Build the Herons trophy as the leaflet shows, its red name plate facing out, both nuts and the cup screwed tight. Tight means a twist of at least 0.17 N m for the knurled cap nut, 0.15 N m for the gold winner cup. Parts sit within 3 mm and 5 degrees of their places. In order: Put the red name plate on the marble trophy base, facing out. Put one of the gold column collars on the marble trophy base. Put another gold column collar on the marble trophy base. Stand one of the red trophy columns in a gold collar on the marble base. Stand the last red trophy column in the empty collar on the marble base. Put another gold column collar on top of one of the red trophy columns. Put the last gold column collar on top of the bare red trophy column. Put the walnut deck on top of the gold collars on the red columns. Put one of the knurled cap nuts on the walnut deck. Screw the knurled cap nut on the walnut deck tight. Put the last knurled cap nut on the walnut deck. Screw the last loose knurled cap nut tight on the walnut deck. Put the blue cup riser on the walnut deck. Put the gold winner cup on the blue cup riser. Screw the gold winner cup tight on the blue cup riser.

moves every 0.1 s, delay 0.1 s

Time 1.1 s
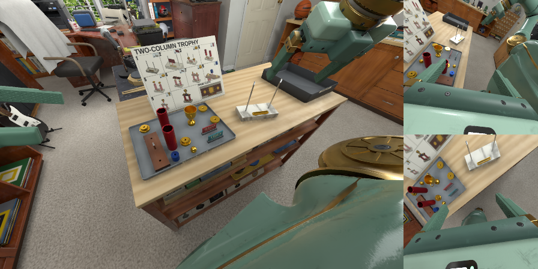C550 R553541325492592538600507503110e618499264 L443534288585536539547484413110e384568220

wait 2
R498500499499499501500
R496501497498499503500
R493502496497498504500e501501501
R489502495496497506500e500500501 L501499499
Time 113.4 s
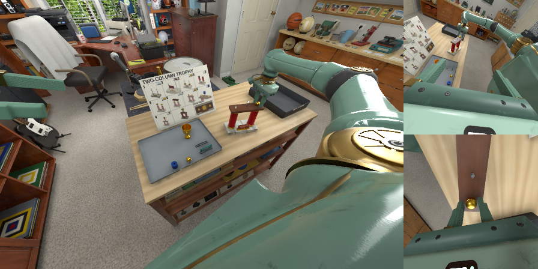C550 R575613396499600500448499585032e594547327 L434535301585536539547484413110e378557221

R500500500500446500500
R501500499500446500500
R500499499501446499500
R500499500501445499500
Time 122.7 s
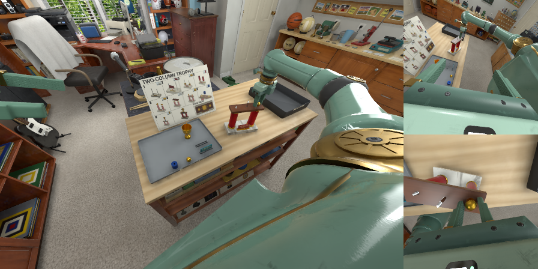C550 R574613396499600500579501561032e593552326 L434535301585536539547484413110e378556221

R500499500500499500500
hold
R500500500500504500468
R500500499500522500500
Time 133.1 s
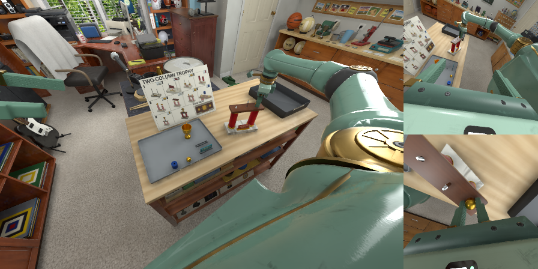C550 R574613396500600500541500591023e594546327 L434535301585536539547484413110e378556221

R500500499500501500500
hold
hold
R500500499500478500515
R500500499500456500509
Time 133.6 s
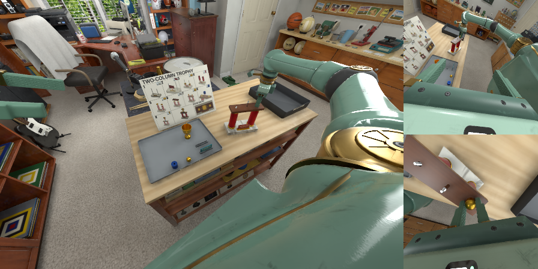C550 R574613396500600500541500591023e594546327 L434535301585536539547484413110e378556221

R500500500501449500500
R501499500501449500500
R501499500501449499500
R500499500501449499500
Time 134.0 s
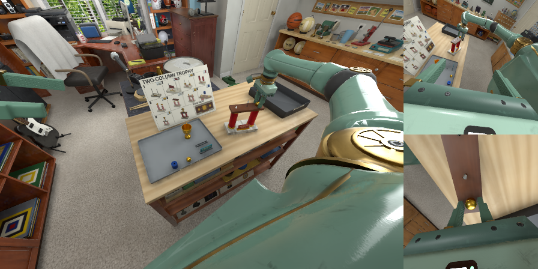C550 R575613396500600500465500594032e594547327 L434535301585536539547484413110e378556221

R499499499500449500500
R500500499500449500500
R500500500501449500500
R501500500501450499500
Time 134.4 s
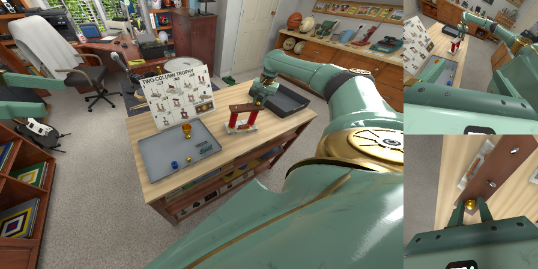C550 R574613396499600500409499542032e594548327 L434535301585536539547484413110e378556221

R501499500501450499500e500498500
R500499499500450500500
R500499499500449500500
R500500500501449499500
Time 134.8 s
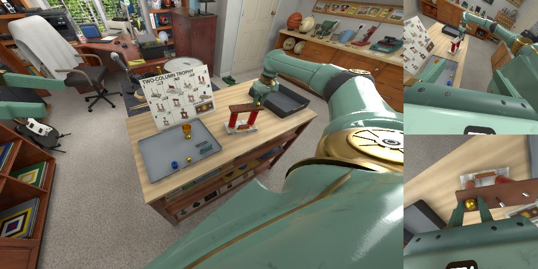C550 R574613396499600500406499466032e594548327 L434535301585536539547484413110e378556221

R500500500501449499500
R500499499501449500500
R500499499501449500500
R501500500500449499500
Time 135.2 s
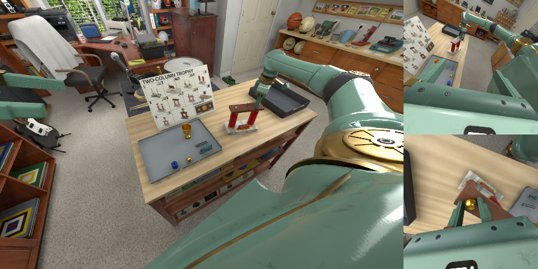C550 R574613396499600500457500410032e594549327 L434535301585536539547484413110e378556221

R500499500500449499500
R500499500501449500500
R500500499501449500500e501498500
R500500499501449500500
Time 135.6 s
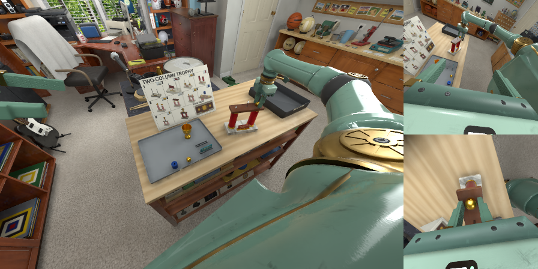C550 R574613396500600500534500406032e594550327 L434535301585536539547484413110e378556221

R500499500501450500500
R500499500501450499500
R500499500501450499500
R500500499501450500500
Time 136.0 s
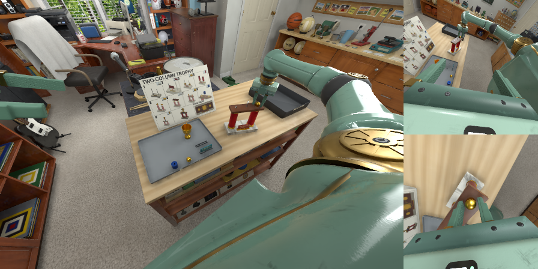C550 R574613397500600500590500457032e594550327 L434535301585536539547484413110e378557221

R500500499500449500500
R501499500500449500500
R500499500501450500500
R500499500501452500500
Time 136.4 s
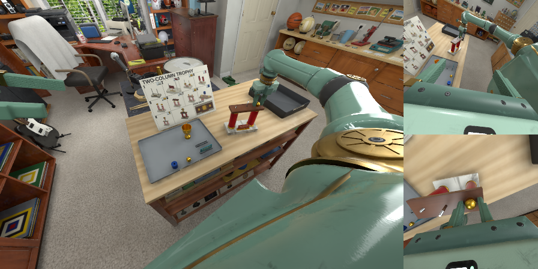C550 R574613397499600500595501532032e593551327 L434535301585536539547484413110e378557221

R501500499501470500500
hold
R500499500500499500500
hold
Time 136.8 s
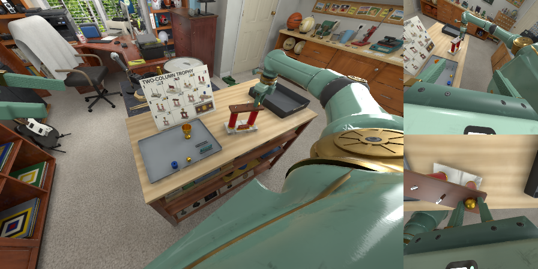C550 R574613396499600500577500564032e594552326 L434535301585536539547484413110e378557221

hold
R501500499500500500493
hold
hold
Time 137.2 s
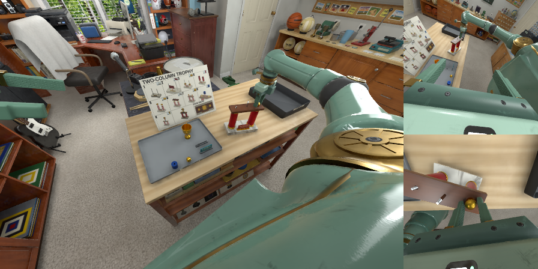C550 R574614396499600500577501564025e593552326 L434535301585536539547484413110e378557221

R500499500500500500493
hold
R500499500
R500499500500504500500
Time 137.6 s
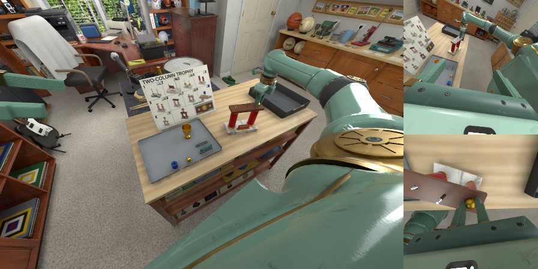C550 R574614396499600500577501564022e593552326 L434535301585536539547484413110e378557221

R500499500500522500493
R500499500500541500504
R500499500499549500500e500495501
R500499500499551500500
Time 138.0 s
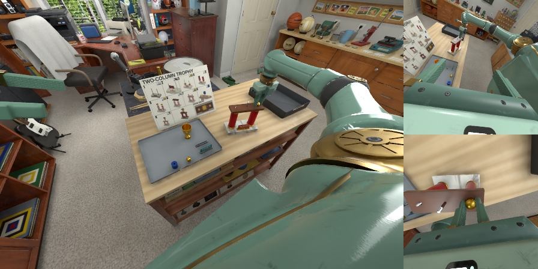C550 R574613396500600500596500527022e594552326 L434535301585536539547484413110e378556221

R500499500500552500500
R500499500500551500500
R500499500499551501500
R500499500499551501500
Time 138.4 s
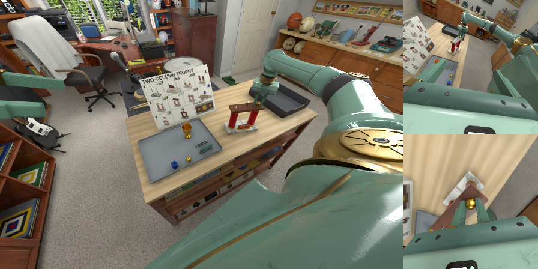C550 R574613396500600500587500451022e594550326 L434535301585536539547484413110e378556221

R501499500500551500500
R501499500500551500500
R501499500499551500500
R501499500499551500500
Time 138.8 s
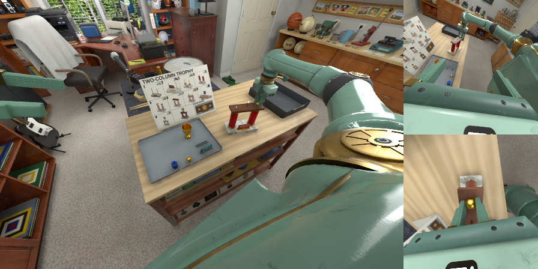C550 R574613396500600500527500404022e594550326 L434535301585536539547484413110e378556221

R501499500499551500500
R501499499499551501500e500496501
R501500499499551501500
R501500499499551500500
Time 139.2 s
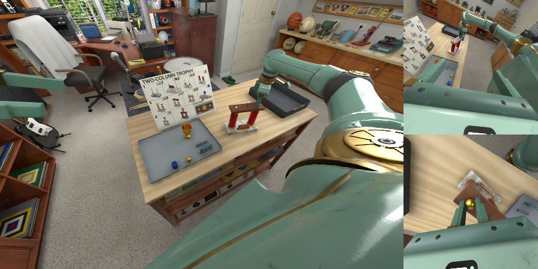C550 R574613396499600500452500413022e594549327 L434535301585536539547484413110e378556221

R501500499499551500500
R501500499499551501500
R501500499499550501500
R500500499499551501500
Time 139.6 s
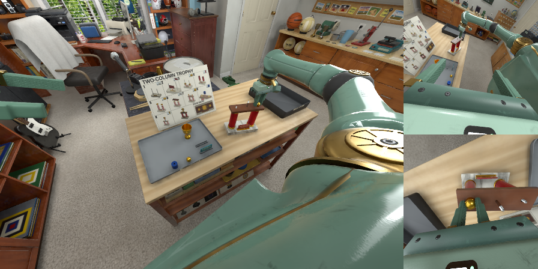C550 R574613397500600500404500472022e594549327 L434535301585536539547484413110e378556221

R500500499499551501500
R500500499499551501500
R500500499499552501500
R500500499499552500500e500495499
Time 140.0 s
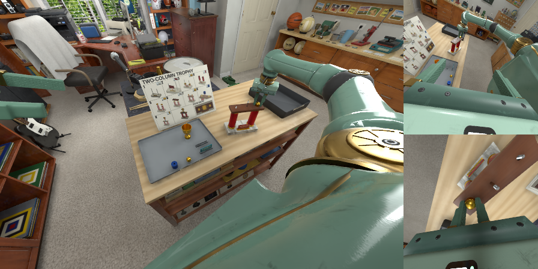C550 R574613397500600500412500548022e593548327 L434535301585536539547484413110e378556221

R500500499500550500500
R500500499500551501500
R500500499499551501500
R500500499499552501500
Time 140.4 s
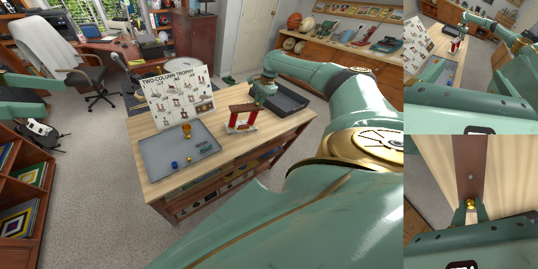C550 R574614397500600500471500596022e594547327 L434535301585536539547484413110e378557221

R500500499499551500500
R500500499499548500500
R499500500500530500500
hold
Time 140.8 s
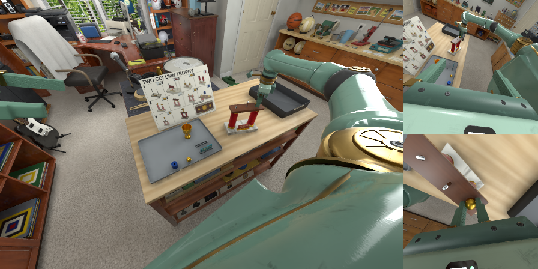C550 R574614396500600500540500592023e593547327 L434535301585536539547484413110e378557221

hold
hold
R500499499500482500515
R500499499500463500509
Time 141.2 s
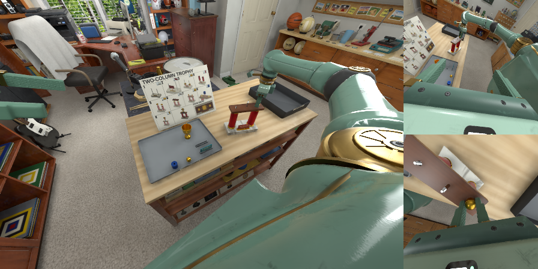C550 R574614397500600500540500592023e593547327 L434535301585536539547484413110e378556221

R500499499501456500500
R501500500501457500500
R501500500500457500500
R500500500500457500500
